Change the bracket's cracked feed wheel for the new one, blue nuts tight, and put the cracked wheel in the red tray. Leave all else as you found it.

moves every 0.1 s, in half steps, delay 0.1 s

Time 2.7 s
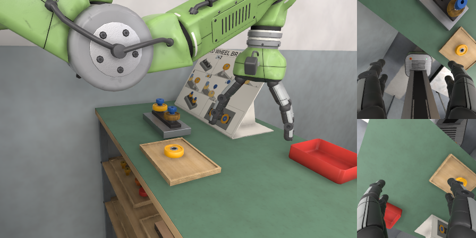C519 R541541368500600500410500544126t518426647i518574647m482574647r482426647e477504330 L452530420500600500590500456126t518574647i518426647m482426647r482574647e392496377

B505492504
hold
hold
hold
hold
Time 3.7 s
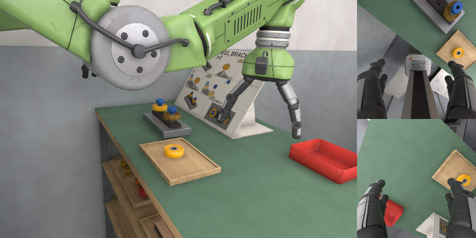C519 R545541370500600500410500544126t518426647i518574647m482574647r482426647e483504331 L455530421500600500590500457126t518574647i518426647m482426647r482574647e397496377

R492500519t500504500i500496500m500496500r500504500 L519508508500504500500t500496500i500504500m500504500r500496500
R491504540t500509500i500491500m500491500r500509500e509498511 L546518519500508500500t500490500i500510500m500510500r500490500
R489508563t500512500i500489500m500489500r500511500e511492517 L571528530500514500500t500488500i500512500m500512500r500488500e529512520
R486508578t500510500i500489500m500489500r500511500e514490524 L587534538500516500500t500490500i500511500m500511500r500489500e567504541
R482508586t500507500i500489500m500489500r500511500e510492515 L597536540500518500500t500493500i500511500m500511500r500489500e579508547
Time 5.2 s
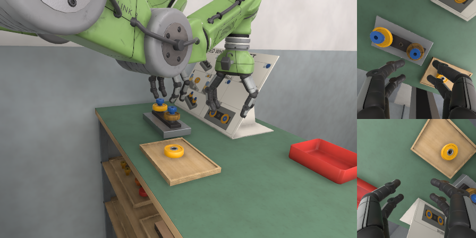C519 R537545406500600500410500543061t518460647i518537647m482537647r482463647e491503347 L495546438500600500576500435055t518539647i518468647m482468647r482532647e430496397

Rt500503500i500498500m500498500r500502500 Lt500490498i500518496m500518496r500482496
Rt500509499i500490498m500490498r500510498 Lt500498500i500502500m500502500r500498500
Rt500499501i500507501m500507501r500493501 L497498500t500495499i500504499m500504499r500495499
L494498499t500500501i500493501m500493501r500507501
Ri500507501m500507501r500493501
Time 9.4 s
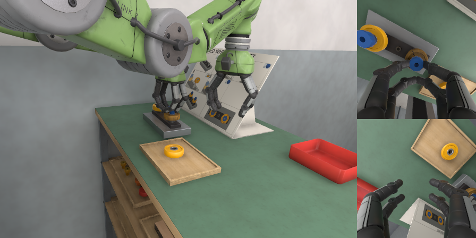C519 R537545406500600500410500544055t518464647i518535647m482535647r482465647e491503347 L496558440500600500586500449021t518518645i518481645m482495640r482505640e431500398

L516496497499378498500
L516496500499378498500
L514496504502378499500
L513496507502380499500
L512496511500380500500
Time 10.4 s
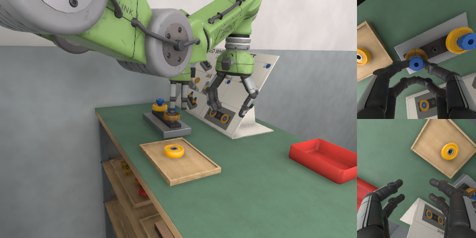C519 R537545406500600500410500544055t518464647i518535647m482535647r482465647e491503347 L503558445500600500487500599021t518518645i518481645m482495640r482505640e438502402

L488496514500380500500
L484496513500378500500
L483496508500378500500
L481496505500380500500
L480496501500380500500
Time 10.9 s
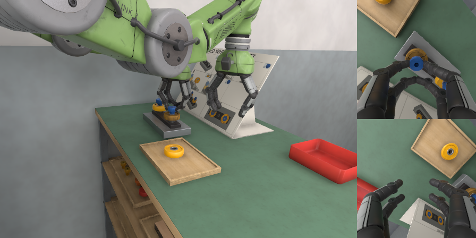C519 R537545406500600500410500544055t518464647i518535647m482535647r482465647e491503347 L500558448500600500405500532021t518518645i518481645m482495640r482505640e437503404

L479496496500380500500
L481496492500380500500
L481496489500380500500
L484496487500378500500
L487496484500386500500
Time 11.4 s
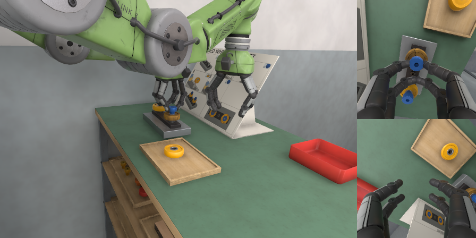C519 R537545406500600500410500544055t518464647i518535647m482535647r482465647e491503347 L495558447500600500429500430021t518518645i518481645m482495640r482505640e433508403

L491496489500428500500
L496496495499474498500
hold
L497496500500500500500
Lt501462477i499552461
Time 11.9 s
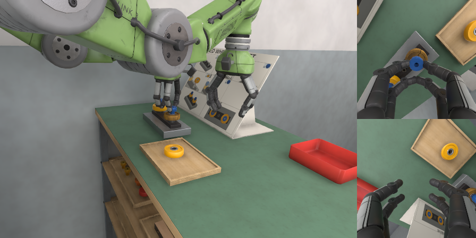C519 R537545406500600500410500544055t518464647i518535647m482535647r482465647e491503347 L494558445500600500465500406021t518518645i518481645m482495640r482505640e432510401

Li499552461
Lt500470485i499543474m500528481r500472481
L499496498499502498500t499489496i500517494m500511495r500489495
L500496500499506498500t499500500i500500501m500500501r500500501
L498498501500508500500t500501500i500499500m500499500r500501500
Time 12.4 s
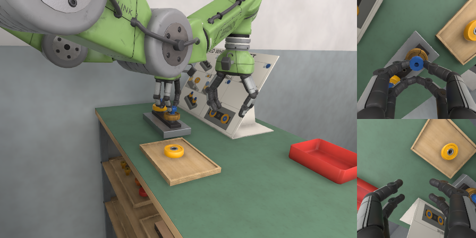C519 R537545406500600500410500544055t518464647i518535647m482535647r482465647e491503347 L494558446500600500464500407022t518519646i518481646m482495641r482505641e432510401

L498498501500512500500t500501499i500498499m500499499r500501499
L500498503500532500500t500501499i500498499m500499499r500501499
L502498506500558500500t500505500i500495500m500493501r500507501
L505500509500586500500t500508501i500493501m500485504r500515504
L510500510500608500500i500495501m500484505r500516505
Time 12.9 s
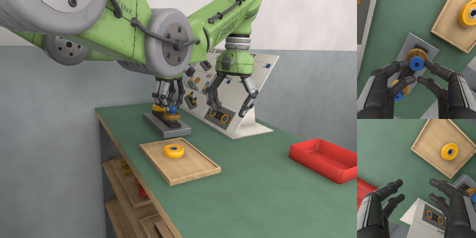C519 R537545406500600500410500544055t518464647i518535647m482535647r482465647e491503347 L495557447500600500435500424032t518524646i518476646m482489641r482511641e433508402

L513498507502618499500t500502501m500487504r500513504
L515496503500620497500m500492502r500508502
L514498499500620500500i500499500
L516498497500622500500
L514498492500622500500
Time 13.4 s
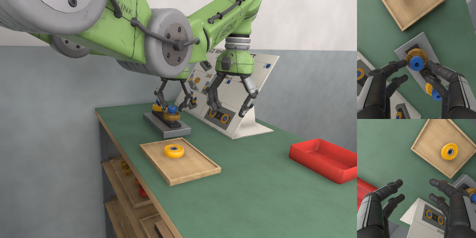C519 R537545406500600500410500544055t518464647i518535647m482535647r482465647e491503347 L500557448500600500402500522039t518528647i518472646m482473646r482527646e436504404

L513498487500620500500m500499500r500501500
L510498484502618499500
L506498482502620499500
L501498482500620500500
L498498481500620500500
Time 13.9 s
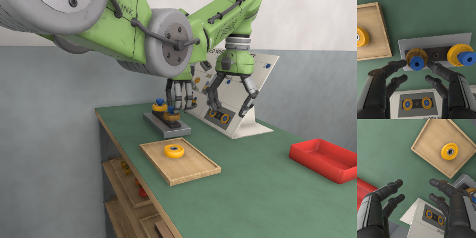C519 R537545406500600500410500544055t518464647i518535647m482535647r482465647e491503347 L503558445500600500476500597040t518528647i518472646m482472646r482528646e438502403

L495498481500620500500
L489500480500622500500
L486498483500620500500
L483498485500620500500
L481498489500620500500
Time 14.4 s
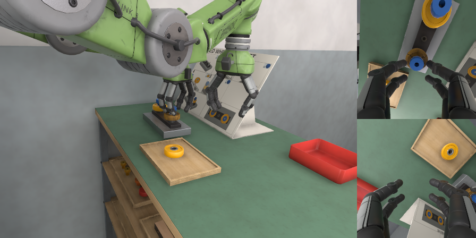C519 R537545406500600500410500544055t518464647i518535647m482535647r482465647e491503347 L501557440500600500577500564040t518528647i518472646m482472646r482528646e436502400

L479500493500620500500e486492496
L479498499500620500500
L478498502500620500500
L478502505500620500500
L482498509500620500500
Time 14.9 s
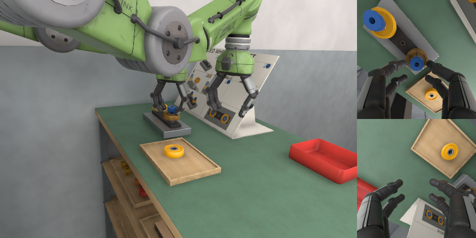C519 R537545406500600500410500544055t518464647i518535647m482535647r482465647e491503347 L497557440500600500591500460040t518528647i518472646m482472646r482528646e432501398

L486498511500620500500
L488498514500612500500
L492498509500570500500
L496498501500526500500
hold
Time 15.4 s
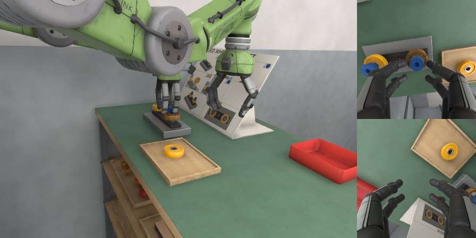C519 R537545406500600500410500544055t518464647i518535647m482535647r482465647e491503347 L494557443500600500528500404040t518528647i518472646m482472646r482528646e430498399

L497498500
L497498500
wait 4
L497498497
hold
L496498498
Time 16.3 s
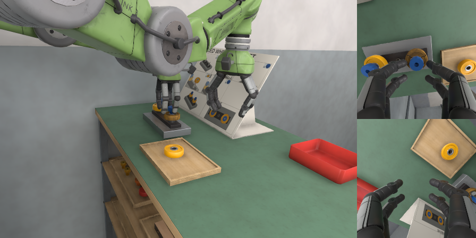C519 R537545406500600500410500544055t518464647i518535647m482535647r482465647e491503347 L494557442500600500528500404040t518528647i518472646m482472646r482528646e430498399

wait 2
Lt500494500i500505500m500505500r500495500
L497498500500498500500t500489500i500511500m500511500r500489500
Lt500490497i500515496m500514496r500486496
L499500498500496500500t500499500i500501500m500501500r500499500
L497500497502494499500t501500500i500499500m500501501r500499501
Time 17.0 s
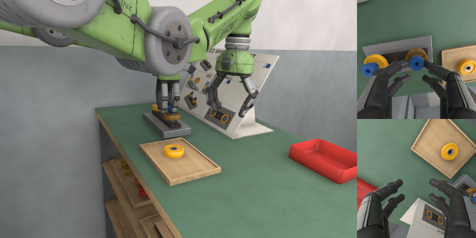C519 R537545406500600500410500544055t518464647i518535647m482535647r482465647e491503347 L494557443500600500529500404024t518520647i518480646m482481646r482519646e430498399

L497498497502490499500t500488496i500517494m500513496r500487496
L499498493500468500500t500472487i500538480m500536481r500464481
L502498490500442500500t500462476i500551463m500546464r500454464
L506496488500412500500t500467481i500546470m500531478r500469478
L510496487500392500500t500470484i500543475m500526484r500474484
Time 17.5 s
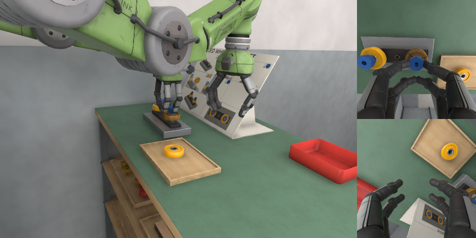C519 R537545406500600500410500544055t518464647i518535647m482535647r482465647e491503347 L494558441500600500551500414021t518518646i518481645m482495640r482505640e430499398

L512496490502382499500t500473487i500539479m500522488r500478488
L515496493500380497500t500475488i500536481m500520489r500480489
L516496497500380497500t500477489i500534483m500518490r500482490
L516496500500378500500t500479491i500531486m500515492r500485492
L514496504500378500500t501480492i500529487m500513493r500487493
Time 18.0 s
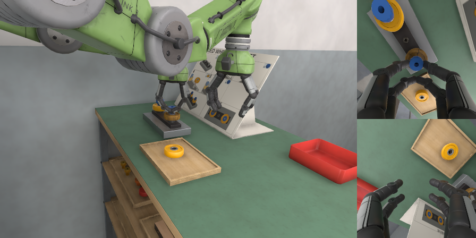C519 R537545406500600500410500544055t518464647i518535647m482535647r482465647e491503347 L499558439500600500600500503021t518518646i518481646m482495641r482505641e433502398

L512496508500378500500t501481492i500527488m500512494r500488494
L509498511502380499500t500482493i500526489m500511495r500489495
L506498513502380499500t500483493i500524490m500509496r500491496
L503496516500380500500t500484494i500523491
L500498516500380500500t500484494i500521492m500507497r500493497
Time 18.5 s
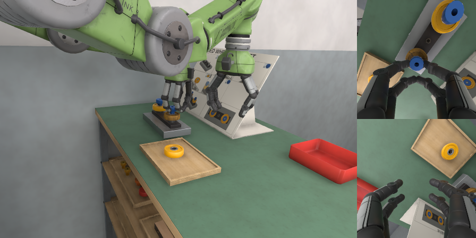C519 R537545406500600500410500544055t518464647i518535647m482535647r482465647e491503347 L503557442500600500542500591022t518519646i518481646m482494642r482506642e437501401

L495498517500378500500t500485494i500520492
L491498515500378500500t500486495i500519493m500505498r500495498
L487498513500378500500i500518493
L484498513502380499500t501487495i500517494m500504498r500496498
L481498508502380499500t501487496m500503499r500497499
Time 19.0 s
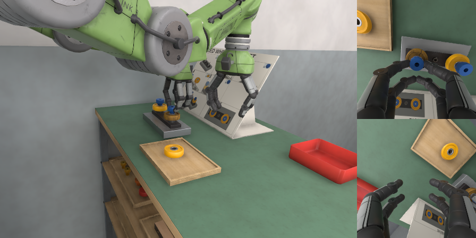C519 R537545406500600500410500543055t518464647i518535647m482535647r482465647e491503347 L502557447500600500437500577022t518519647i518481646m482494642r482506642e438501404

L478498505500380500500t500488496i499516495
L477498500499378498500i499515495m500502499r500498499
L479498496499378498500t500490496i499514495m500501499r500499499
L479498493500380500500t501491497i499513496m500499500r500501500
L481498489500380500500i499511496
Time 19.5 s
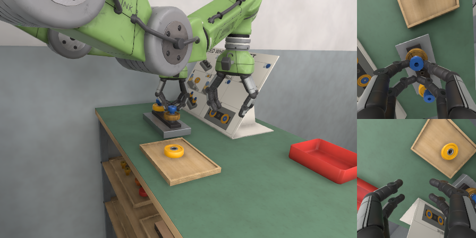C519 R537545406500600500410500544055t518464647i518535647m482535647r482465647e491503347 L497557448501600500403501477023t518519647i518481646m482493643r482507643e434505403

L483498485500378500500i499513496
L487498484500388500500t500490496i499514495m500502499r500498499
L493498488500430500500t500489496i499515495
L496498495499474498500i499515495
Li499516494m500503499r500497499
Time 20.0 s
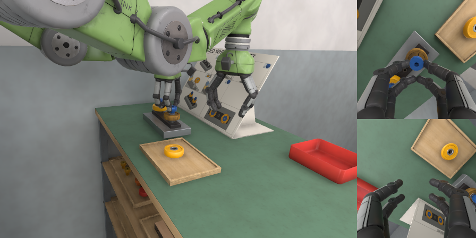C519 R537545406500600500410500544055t518464647i518535647m482535647r482465647e491503347 L494557446500600501463501407023t518519647i518480647m482493642r482507642e432509401

L499498498500500500500i499516494
Lt500489496i499516494
Lt500492497i499512496m500502499r500498499
L499498498500504500500t500497499i500504499m500501500r500499500
L498498501500510500500t500501500i500499500m500499500r500501500
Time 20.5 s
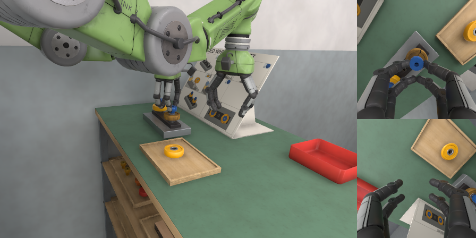C519 R537545406500600500410500544055t518464647i518535647m482535647r482465647e491503347 L494557446500600500465500406023t518519647i518480646m482493642r482507642e432509401

L500498503500532500500t500501500i500499500m500498500r500502500
L502498506500558500500t500502500i500498500m500498500r500502500
L508498509500588500500t500502500i500498500m500497500r500503500
L509498511500610500500t500505500i500495500m500491501r500509501
L512500508500618500500t500505500m500488503r500512503
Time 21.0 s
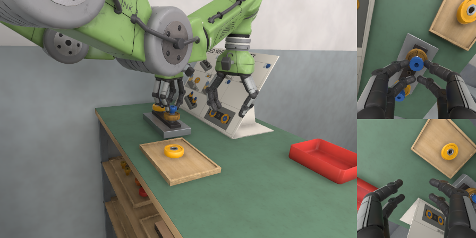C519 R537545406500600500410500544055t518464647i518535647m482535647r482465647e491503347 L495557447500600500430500428029t518522647i518477647m482491643r482509643e433507402

L515498506500620500500t500503500i500498500m500488503r500512503
L516496500500620500500t500500499m500491503r500509503
L515498496500620500500t500499500
L514498492502622499500m500497501r500503501
L513498487499622498500m500498500r500502500
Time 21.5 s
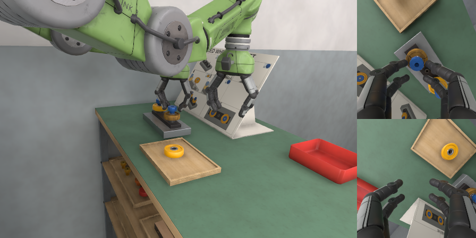C519 R537545406500600500410500544055t518464647i518535647m482535647r482465647e491503347 L500557448499600500405499530036t518526646i518474647m482477646r482523646e437502404

L510498484500620500500
L507498484500620500500
L503498482500620500500
L499498480500620500500
L494500479500622500500
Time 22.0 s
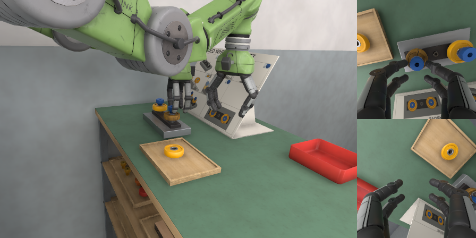C519 R537545406500600500410500544055t518464647i518535647m482535647r482465647e491503347 L503557445500600500486500599035t518525647i518474647m482475646r482525646e438500403

L489498480500622500500
L486498483500620500500
L484498487500620500500
L480500491500620500500
L479500493500620500500
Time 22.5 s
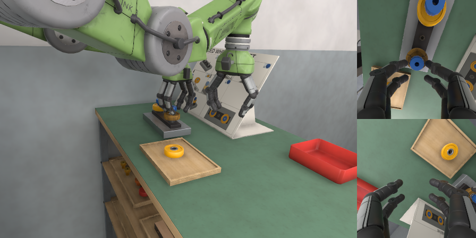C519 R537545406500600500410500544055t518464647i518535647m482535647r482465647e491503347 L501557440500600500583500556035t518525647i518474647m482475646r482525646e435501399

L478500498500620500500
L478498502500620500500
L479498506500622500500
L482498509500622500500
L486498511500622500500
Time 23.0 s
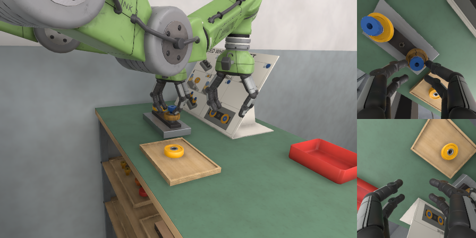C519 R537545406500600500410500544055t518464647i518535647m482535647r482465647e491503347 L496557440500600501587500450035t518525647i518474647m482475646r482525646e431501398

L487498513500612500500
L492498509500570500500
L494500502500526500500
hold
L499498498500500500500
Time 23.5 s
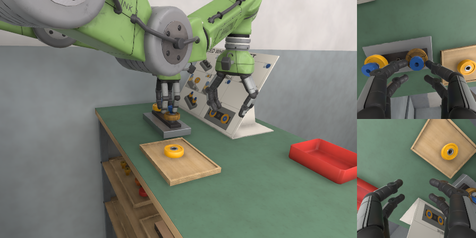C519 R537545406500600500410500544055t518464647i518535647m482535647r482465647e491503347 L494557443500600500528500404035t518525647i518474647m482475646r482525646e430499399

L499498498
hold
Lt500496500i500503500m500502500r500498500
Lt500494500i500506500m500505500r500495500
L497498497500498500500t500494500
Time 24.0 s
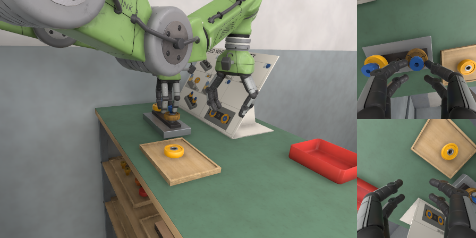C519 R537545406500600500410500544055t518464647i518535647m482535647r482465647e491503347 L494557443500600500528500404032t518523647i518475647m482476646r482525646e430498399

L497498497500494500500t500495500i500506500m500505500r500495500
L497500497500488500500t500499500i500501500m500505500r500495500
L498500494500468500500t500486494i500521492m500519493r500481493
L501498492500442500500t500473486i500538479m500534481r500466481
L506498488500414500500t500471485i500540477m500533480r500467480
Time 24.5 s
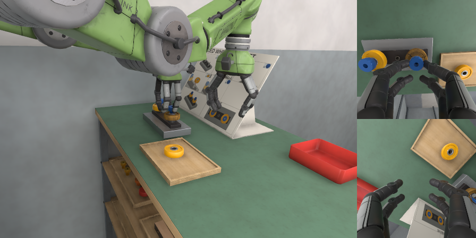C519 R537545406500600500410500544055t518464647i518535647m482535647r482465647e491503347 L494557442500600500545500411022t518518646i518480647m482491643r482509643e430499399

L510496487500392500500t500476489i500534483m500517491r500483491
L512496490502382499500t500480491i500530486m500512494r500488494
L515496493502378499500t500482492i500527488m500509496r500491496
L515496496500378500500t500483493i500525489m500508496r500492496
L516496500500378500500t501484494i500523490m500506497r500494497
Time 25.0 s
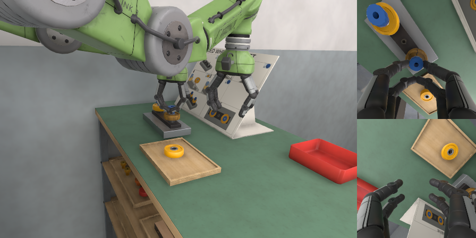C519 R537545406500600500410500544055t518464647i518535647m482535647r482465647e491503347 L498557439500600500600500491022t518518646i518480646m482494641r482506641e432501398

L514496504500378500500t501485494i500522491m500506498r500494498
L513496507502378499500i500521491m500505498r500495498
L509498511502380499500t500486494i500520492m500504498r500496498
L506496513500380500500
L503496516500378500500t500487495i500519493m500503499r500497499
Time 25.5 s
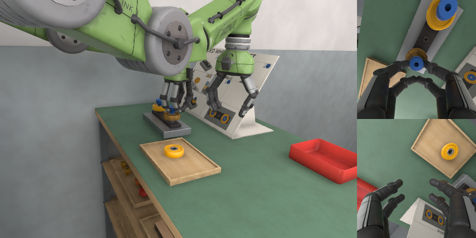C519 R537545406500600500410500544055t518464647i518535647m482535647r482465647e491503347 L502557442500600500552500586022t518519646i518481646m482494642r482506642e436501400

L500498516500378500500t500486494m500504498r500496498
L495496517502380499500
L491496515502380499500
L487496513500378500500t500485494i500520492m500505498r500495498
L484496513499378498500t500484494i500521491m500506497r500494497
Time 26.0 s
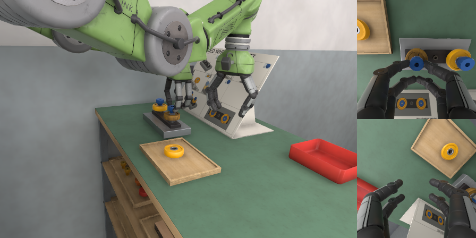C519 R537545406500600500410500543055t518464647i518535647m482535647r482465647e491503347 L502557446500600501446500584022t518519646i518481646m482494642r482506642e438501403

L481498508499378498500
L480496503500380500500
L480496501500380500500
L479496496500378500500
L479496493500378500500
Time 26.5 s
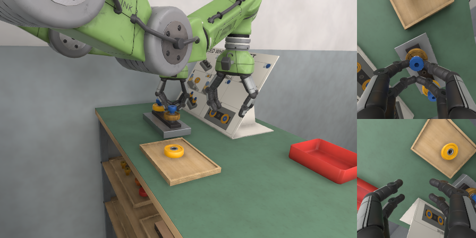C519 R537545406500600500410500544055t518464647i518535647m482535647r482465647e491503347 L498557449500600501401500488022t518519646i518481646m482494641r482506641e435504404

L481498489499380498500
L483498485499378498500t501485494i500520492m500505498r500495498
L487496484500386500500
L493496488500428500500
hold
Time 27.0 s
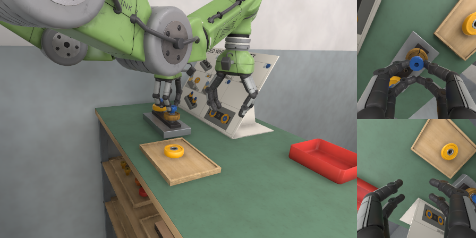C519 R537545406500600500410500544055t518464647i518535647m482535647r482465647e491503347 L494557446500600501462501408022t518519646i518481646m482494642r482506641e432509401

hold
hold
L499498498500504500500t500493498i500510497m500502499r500498499
L500498500500510500500t500499500i500501500m500501500r500499500
L500498503500532500500t500501500i500499500m500499500r500501500
